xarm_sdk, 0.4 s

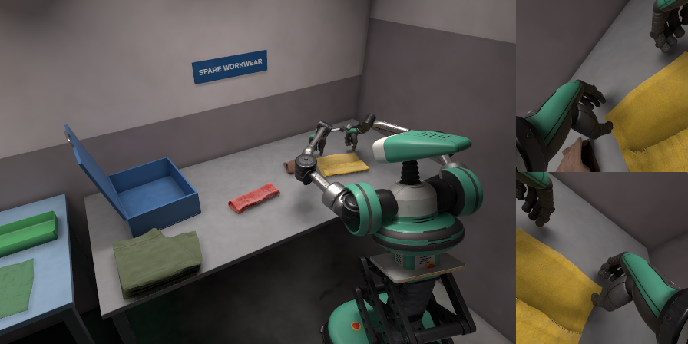R 752 -74 67, 1 0 -100, 99 11 1, 41, tips 15 19 124, 21 75 125, 4 75 125, -13 75 121, -28 78 109. L 753 109 65, 0 1 -100, -100 10 0, 41, tips 15 -19 124, 21 -75 125, 4 -75 125, -13 -76 122, -28 -77 109. Base. Camera -775 738 1003, 82 -15 -55, -21 -98 -4
right.set_servo_cartesian([752.0, -74.4, 67.2, 179.7, -0.2, 96.1])
right.set_gripper_position(366)
right.move_thumb(15.2, 18.8, 124.1)
right.move_index(20.9, 74.9, 125.3)
right.move_middle(4.0, 75.3, 124.9)
right.move_ring(-12.7, 75.4, 121.2)
right.move_little(-28.0, 77.6, 109.2)
left.set_servo_cartesian([753.2, 109.1, 64.8, -180.0, 0.6, -95.7])
left.set_gripper_position(364)
left.move_thumb(15.2, -18.6, 124.1)
left.move_index(21.0, -74.7, 125.4)
left.move_middle(3.8, -74.6, 125.4)
left.move_ring(-12.7, -75.5, 121.9)
left.move_little(-27.7, -76.9, 109.1)
base.move(0.0, 0.0, 0.0)

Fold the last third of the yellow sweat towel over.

right.set_servo_cartesian([755.5, -73.8, 40.2, 180.3, -0.3, 96.1])
right.set_gripper_position(377)
right.move_thumb(15.3, 18.0, 124.1)
right.move_index(20.9, 75.5, 125.3)
right.move_middle(4.0, 75.8, 124.8)
right.move_ring(-12.7, 76.0, 121.2)
right.move_little(-28.0, 78.4, 109.1)
left.set_servo_cartesian([752.9, 107.7, 39.4, -179.6, 0.2, -95.7])
left.set_gripper_position(374)
left.move_thumb(15.3, -17.8, 124.2)
left.move_index(20.9, -75.3, 125.3)
left.move_middle(3.8, -75.6, 125.4)
left.move_ring(-12.6, -76.1, 121.9)
left.move_little(-27.7, -77.4, 109.1)
